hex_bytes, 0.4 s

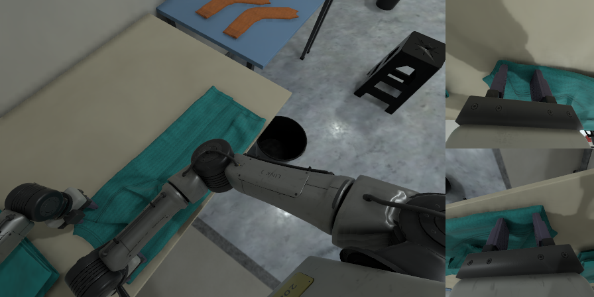R -246 629 -71, 0 100 0, -64 1 -77, 46. L -420 637 73, 0 100 0, 64 0 77, 44. Base. Head -37 66. Camera 653, 0 92 40, 100 0 0

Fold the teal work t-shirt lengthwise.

80380682E7F47EC805883800800800800800800891800800800800800
